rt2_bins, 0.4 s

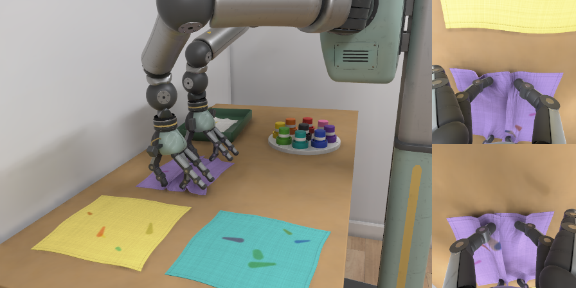R 473 142 19, -6 0 -100, -100 -5 6, 33, tips 0 -24 144, 23 100 132, 0 27 147, -23 99 133. L 458 342 19, -5 0 -100, 100 5 -5, 37, tips 0 27 145, 23 -101 131, 0 -27 147, -23 -101 130. Base. Camera -66 1122 443, 42 -84 -33, -90 -44 -4

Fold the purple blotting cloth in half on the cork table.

0 129 128 128 128 128 128 142 128 122 128 128 128 128 128 128 128 128 129 127 130 128 128 128 128 128 158 128 129 128 128 128 128 128 132 128 128 128 128 128 128 128
